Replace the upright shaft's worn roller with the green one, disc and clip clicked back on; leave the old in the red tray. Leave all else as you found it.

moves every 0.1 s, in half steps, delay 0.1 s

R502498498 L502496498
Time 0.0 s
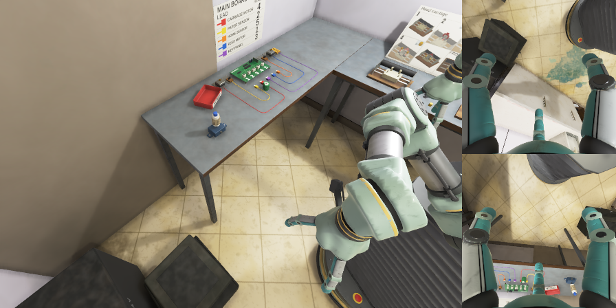C555 R657628378500600500408500461142t500418647i571541647m429541647e721588400 L551627276500600500592500538142t500582647i571459647m429459647e590582332

B502501501
B506505503
B512510505
B518516508
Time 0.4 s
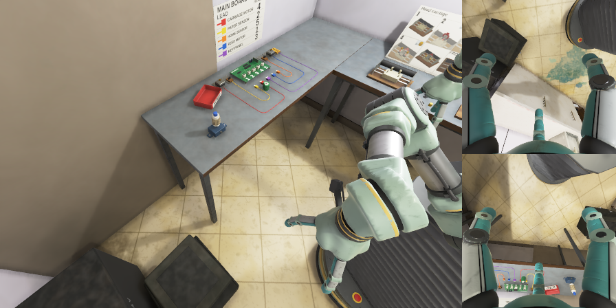C555 R655628379500600500408500461142t500418647i571541647m429541647e720588400 L550626276500600500592500539142t500582647i571459647m429459647e589581332

L496502501 B524521511
B530526514
R500498498 B535530516
L502498498 B540535518
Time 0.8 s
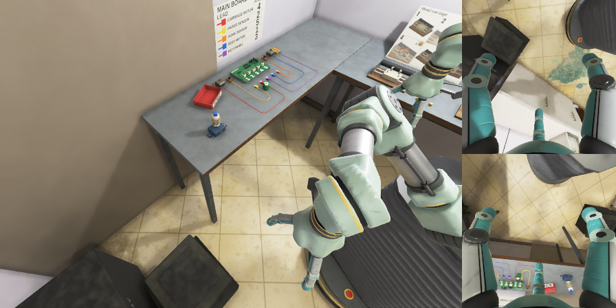C555 R640628383500600500409500458142t500418647i571541647m429541647e706588406 L538627277500600500591500542142t500582647i571459647m429459647e577582334

B545539520
B549542522
B552545524
B555548525
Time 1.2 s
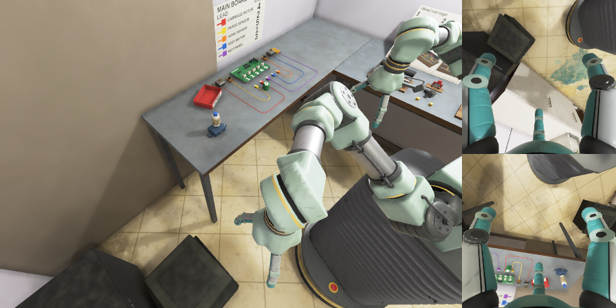C555 R614628390500600500412500453142t500418647i571541647m429541647e680588416 L518627278500600500588500547142t500582647i571459647m429459647e555582337

B557550526
B558551527
B559552528
B560553528
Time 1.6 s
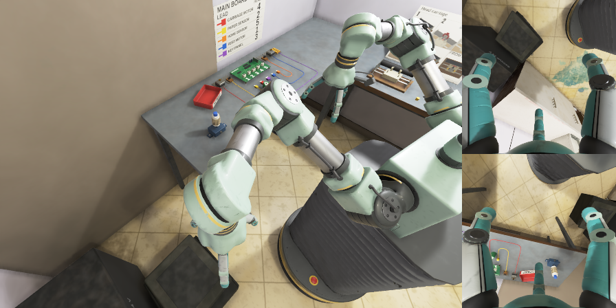C555 R580628396500600500415500447142t500418647i571541647m429541647e645588427 L493627278500600500585500553142t500582647i571459647m429459647e526582339

B559552527
B558551526
B556549526
B554548525
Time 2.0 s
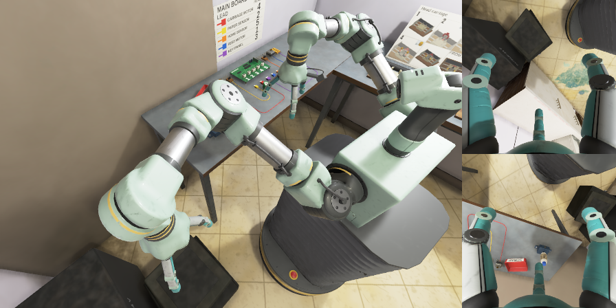C555 R545628400500600500420500441142t500418647i571541647m429541647e607588435 L466627275500600500581500559142t500582647i571459647m429459647e495582339

B551545523
B547541521
B543537520
B538533518
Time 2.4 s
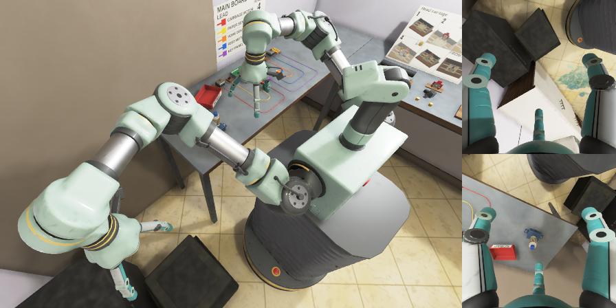C555 R514628401501600500424500436142t500418647i571541647m429541647e574588441 L444627272501600500577500564142t500582647i571459647m429459647e468581337

B533529515
B528524513
B522519510
B516513507
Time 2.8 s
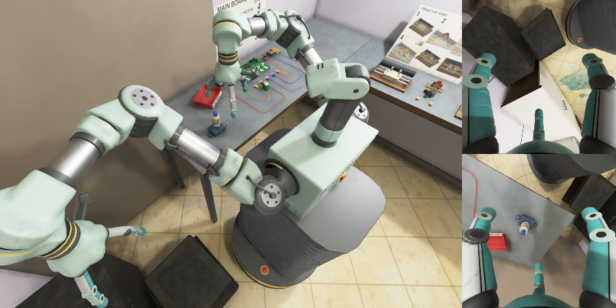C555 R495628401500600500426500432142t500418647i571541647m429541647e551588443 L430627269500600500574500567142t500582647i571459647m429459647e450581335

B510508504
hold
hold
hold
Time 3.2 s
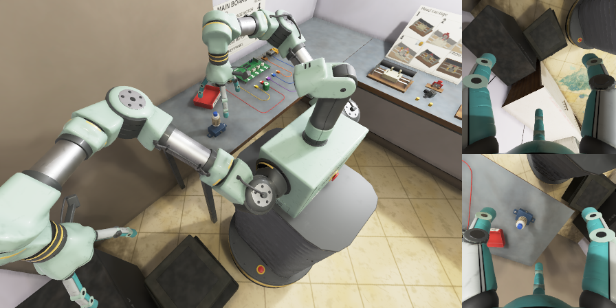C555 R490628401500600500427500432142t500418647i571541647m429541647e544588444 L427627268500600500573500568142t500582647i571459647m429459647e444581334

hold
hold
hold
hold
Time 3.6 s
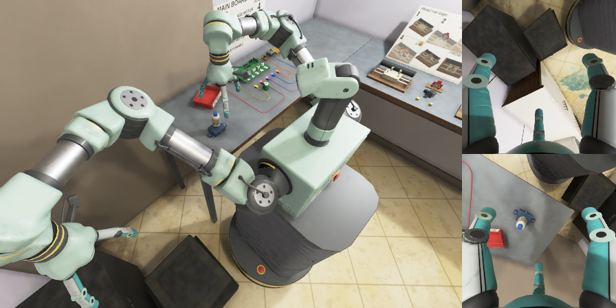C555 R490628401500600500427500432142t500418647i571541647m429541647e543588443 L427627268500600500573500568142t500582647i571459647m429459647e444582334

hold
R501506506500490500500t500502500i499499500m501499500
R495518515500478500500t500510500i492495500m508495500
R486538530500458500500t500512500i490494500m510494500
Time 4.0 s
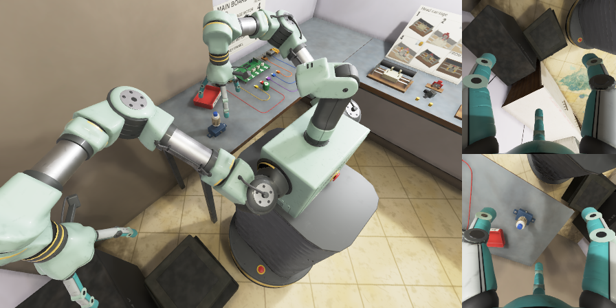C555 R490629401500600500428500430142t500419647i570540647m430540647e543588443 L427627268500600500573500568142t500582647i571459647m429459647e444582334

R479552543500440500500t500511500i490495500m510495500
R475564552500426502500t500507499i491495499m509495499 L502498500
R472570558500420502500t500506500i491495500m509495500
R472572560500416502500t500505500i491494500m509494500
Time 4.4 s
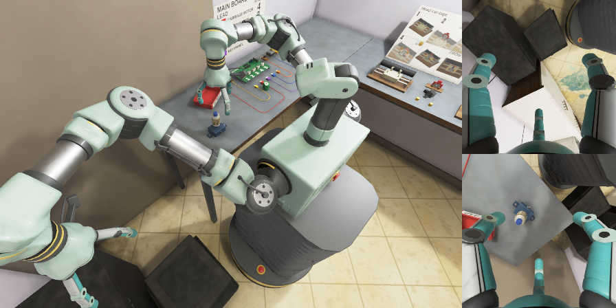C555 R487636407500600500452500412117t500433647i557533647m443533647e544591446 L427627268500600500573500568142t500582647i571459647m429459647e444582334

R472574560500416500500t500506500i490494500m510494500
R472572560500416500500t500507500i490494500m510494500
R473570556500420500500t500508500i490495500m510495500
R478558549500432502500t500508500i490494500m510494500
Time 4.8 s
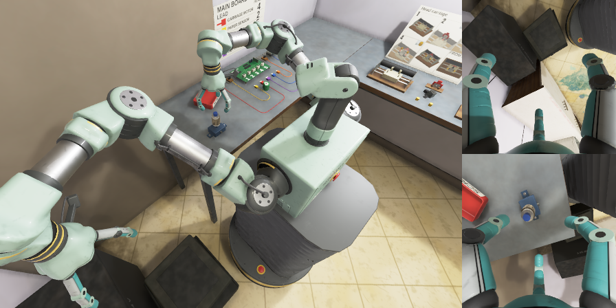C555 R482648417501600500494500400094t500440647i546526647m454526647e544597449 L427627268500600500573500568142t500582647i571459647m429459647e444582334

R484544538500448502500t500508500i490494500m510494500
R491526523502466502500t500508500i490494500m510494500
R498512512t500508500i489494500m511494500
Rt500511500i489494500m511494500
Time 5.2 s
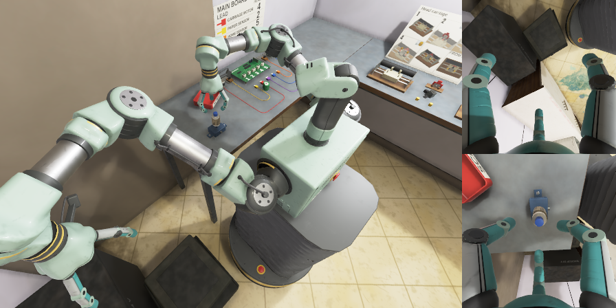C555 R479655422500600500521500402070t500450647i535520647m465520647e544601451 L427627268500600500573500568142t500582647i571459647m429459647e444582334

R502500500500498500500t500512500i489494500m511494500
Rt500512500i490494500m510494500
Rt500512500i495497500m505497500
Rt500512500i496498500m504498500
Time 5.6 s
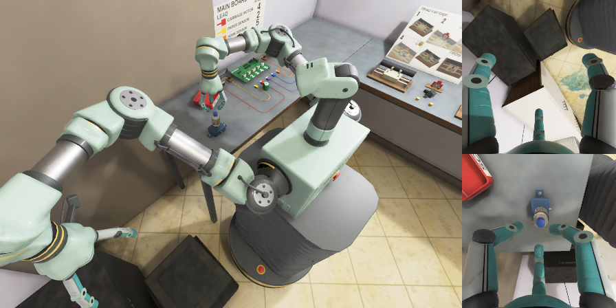C555 R479655423500600500523500403043t500464647i523513647m477513647e544601451 L427627268500600500573500568142t500582647i571459647m429459647e444582334

Rt500507500i498499499m502499499
Rt500507497i489494495m511494495
Rt500503500i499499500m501499500
R504496499t500506498i494496497m506496497
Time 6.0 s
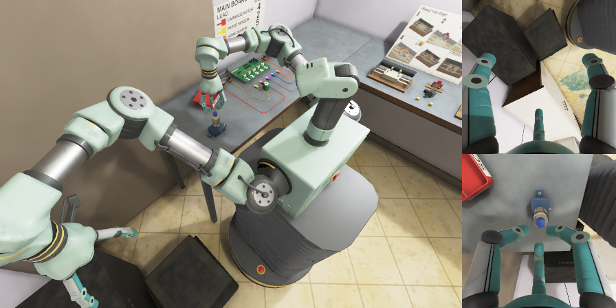C555 R479655423500600500523500403026t500474645i517510645m483510645e544602451 L427627268500600500573500568142t500582647i571459647m429459647e444582334

R506494499t500512496i488493494m512493494
Rt500499501i502502501m498502501
Rt500498502i507504503m493504503
R504496499
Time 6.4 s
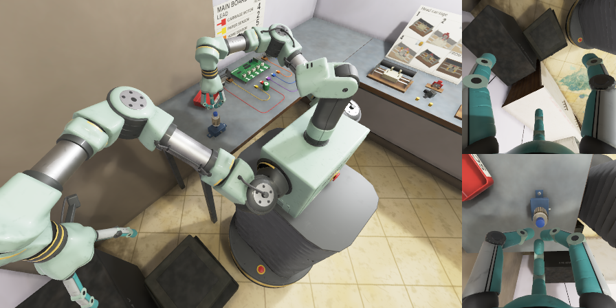C555 R479655423500600500523500403015t500480645i512507643m488507643e544601451 L427627268500600500573500568142t500582647i571459647m429459647e444582334

hold
Ri502501501m498501501
hold
R504504501
R506514501
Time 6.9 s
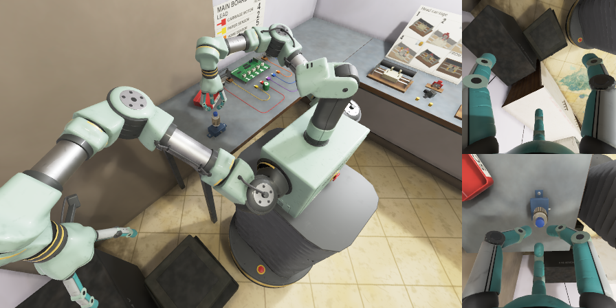C555 R480655422500600500523500403030t500477647i520511647m480511647e544601451 L427627268500600500573500568142t500582647i571459647m429459647e444582334

R510532502
R514548503
R514554503
R511550504
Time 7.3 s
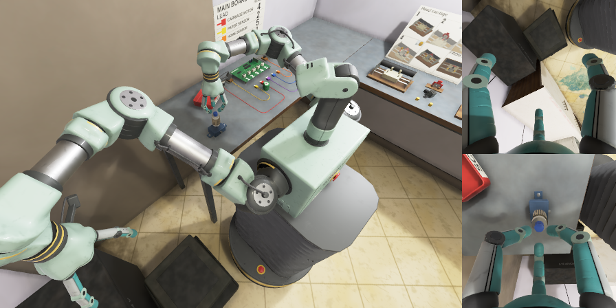C555 R481660423500600500523500403030t500477647i520511647m480511647e544604453 L427627268500600500573500568142t500582647i571459647m429459647e444582334

R507536504
hold
hold
hold
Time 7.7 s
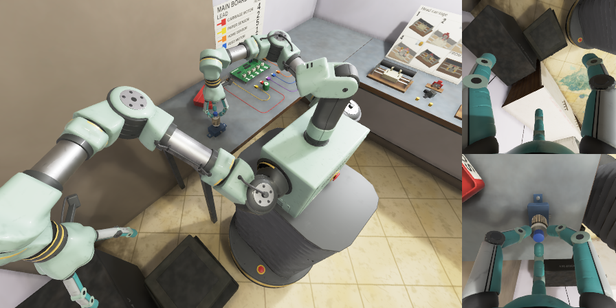C555 R481666423500600500523500403030t500477647i520511647m480511647e545608455 L427627268500600500573500568142t500582647i571459647m429459647e444582334

hold
R502500498t500503500i497498500m503498500
Rt500505500i495497500m505497500
Rt500505500
Rt500505500i495497500m505497500
Rt500505500i495497500m505497500
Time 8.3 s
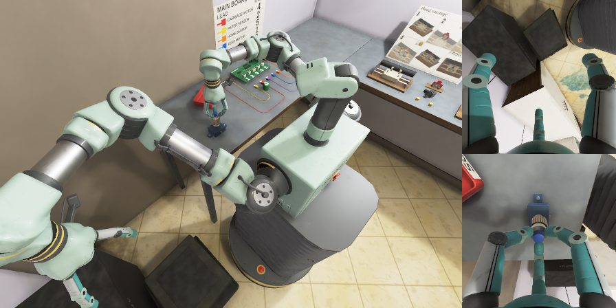C555 R481666423500600500523500403022t500481647i516509647m484509647e544609455 L427627268500600500573500568142t500582647i571459647m429459647e444582334

R504498501t500505500i495497500m505497500
Rt500499500i495497500m501500500
R504498501500498500500t500506497i492496496m508495495
R504494501500488500500t500515491i481489487m520488486
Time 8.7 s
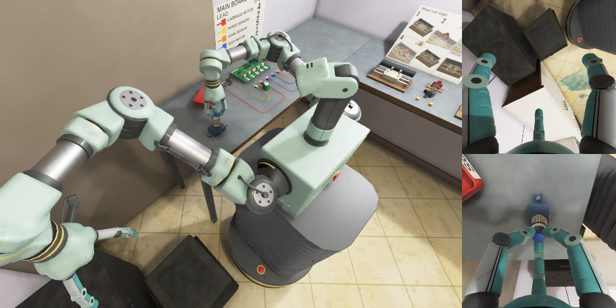C555 R481666423500600500523500403016t500483647i513507648m485508648e544609455 L427627268500600500573500568142t500582647i571459647m429459647e444582334

R502490500500478500500t500523487i474485479m529483479
R502486500500468502500t500518490i479488485m524486484
R502484500500462502500t500520489i477487483m526484481
R502486500500460502500t500522488i475486481m528482479
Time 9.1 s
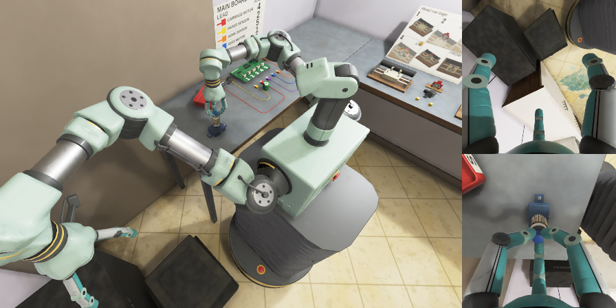C555 R481665423500600500533500406012t500485646i511506646m487508647e545608455 L427627268500600500573500568142t500582647i571459647m429459647e444582334

R502490500500460500500t500517491i480489486m523485484
R502494498500460500500i480490487
R502496498500460500500
R504496499500460500500
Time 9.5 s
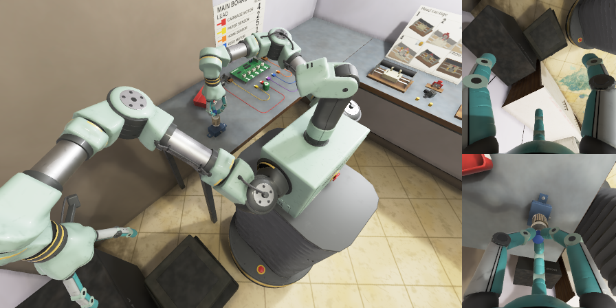C555 R481664423500600500552500415012t500486646i511506646m486508647e545606454 L427627268500600500573500568142t500582647i571459647m429459647e444582334

R504496499500462500500
R504496501500472500500
hold
hold
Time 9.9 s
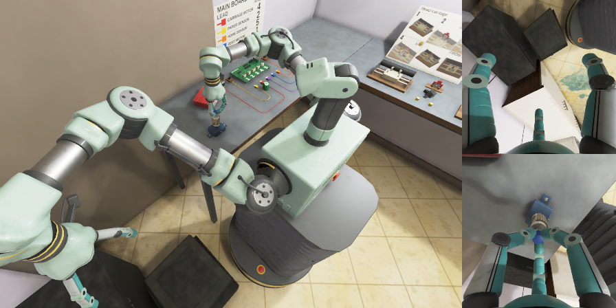C555 R481664423500600500567499426012t500486646i511506646m486508647e545605454 L427627268500600500573500568142t500582647i571459647m429459647e444582334

hold
hold
Rt500515492i483491489m520486486
R504496499t500512494i486493492m516487489
R504482499t500510496i489495494m514489492
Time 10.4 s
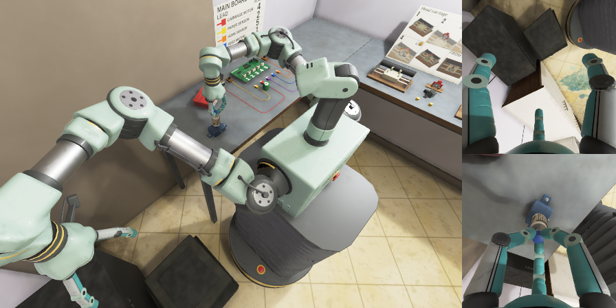C555 R481664423500600500568499427012t500486646i511506646m486508647e545605454 L427627268500600500573500568142t500582647i571459647m429459647e444582334

R509472504t500508496i491496495m512490493
R529478526t499507497i493497497m511492494
R555496554i495497498m510493495
R578516579t499507497i496498498
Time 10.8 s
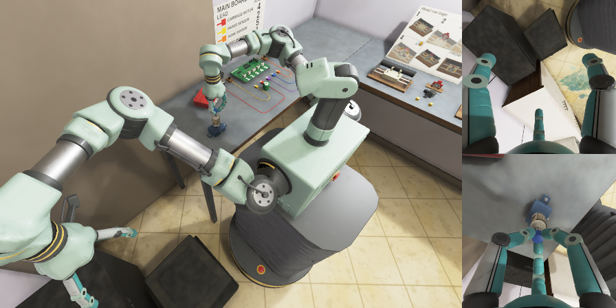C555 R482661424500600500568500427013t500484647i511507646m485507647e546603454 L427627268500600500573500568142t500582647i571459647m429459647e444582334

R592532593t499506497m509494495
R596550594i496498498
R591568587t499506498m508494496
R571594565
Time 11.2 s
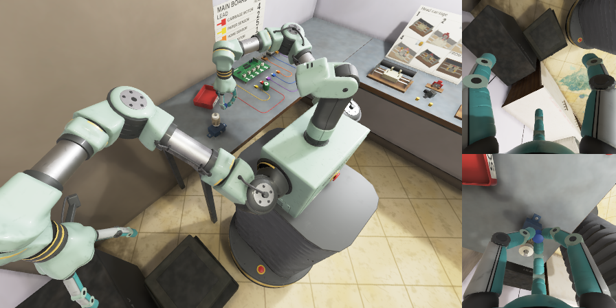C555 R494665436500600499568500427014t500484646i512507647m486507647e560605462 L427627268500600500573500568142t500582647i571459647m429459647e444582334

R547614542
R526620522t499506497i496497498
R513612509
R507586504
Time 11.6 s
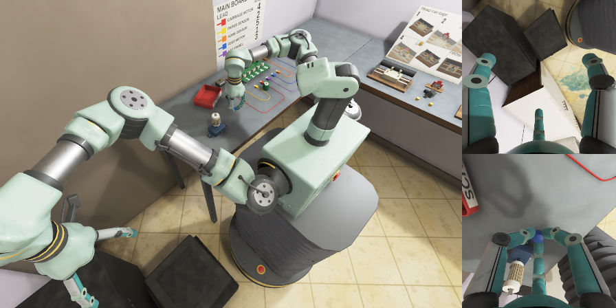C555 R503680444500600499568499427014t500484647i512507647m485507647e569615468 L427627268500600500573500568142t500582647i571459647m429459647e444582334

R504560501t499506497m509494495
R502534498
R502516498
Rt499507497
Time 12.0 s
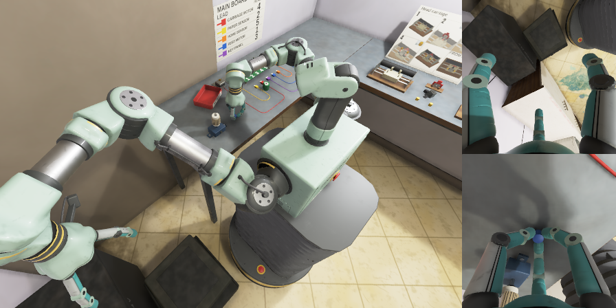C555 R503692445500600499568499427014t500484646i512507647m486508647e569623469 L427627268500600500573500568142t500582647i571459647m429459647e444582334

Rt499507497
Rt499507497i495498497m509493495
Rt499507497
Rt499505498i496498498m507495497
R502498500t500502499i498499500m502498499
R502496500t500499500i501500500m499500500
Rt500498500i502501500m498501500
Rt500497500i503502500m497502500
